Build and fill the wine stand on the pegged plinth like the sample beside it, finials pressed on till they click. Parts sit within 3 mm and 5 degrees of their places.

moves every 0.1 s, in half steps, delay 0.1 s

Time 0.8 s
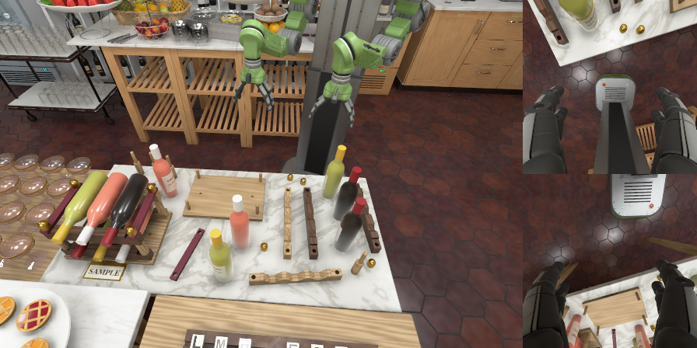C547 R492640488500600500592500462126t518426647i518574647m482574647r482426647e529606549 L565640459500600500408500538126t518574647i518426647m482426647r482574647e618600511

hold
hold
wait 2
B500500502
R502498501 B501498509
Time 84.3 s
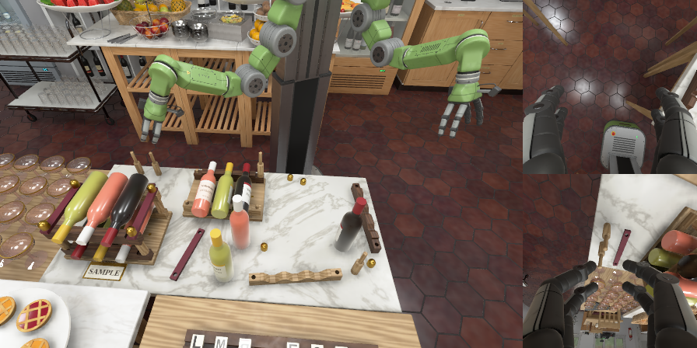C547 R396647441454589492521502402037t518473647i518526646m482526647r482473647e488615482 L669633433518592464412499452126t518574647i518426647m482426647r482574647e625605519

R476558504494510510500
R492546502496508507500
R498528500
R502512500
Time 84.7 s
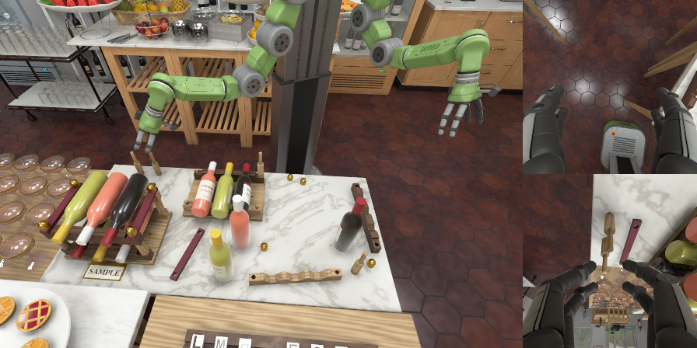C547 R389658442449586494513500401037t518473647i518526646m482526647r482473647e488616483 L669633433518592464412499452126t518574647i518426647m482426647r482574647e625605519

hold
hold
hold
R500514502
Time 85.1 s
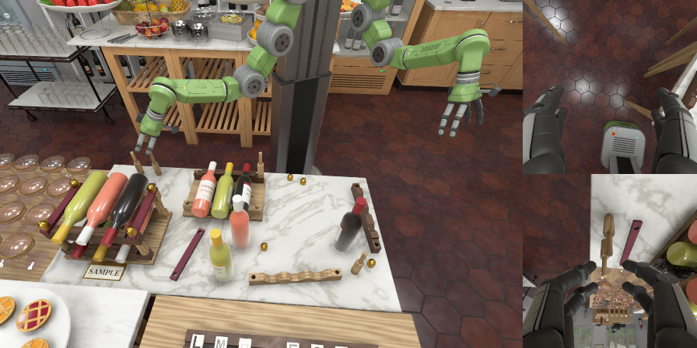C547 R389660442449586493513500401037t518473647i518526646m482526647r482473647e488616483 L669633433518592464412499452126t518574647i518426647m482426647r482574647e625605519

R500530502
R503548503
R503558503499500502500
R502564501
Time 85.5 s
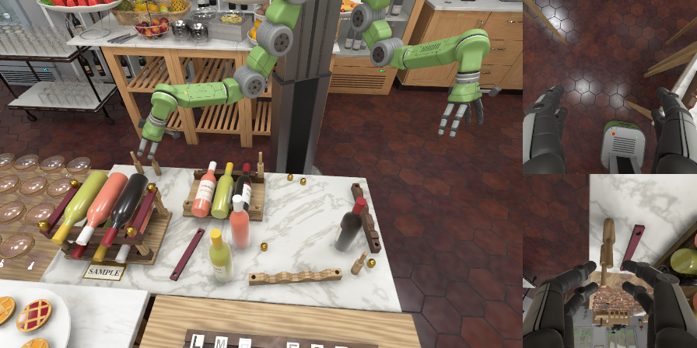C547 R389668442449586493513500401037t518473647i518526646m482526647r482473647e488617483 L669633433518592464412499452126t518574647i518426647m482426647r482574647e625605519

R500562502
R500550502
R501538504t500503500i500498500m500497500r500503500
R503526503t500504499i500494499m500494499r500506499
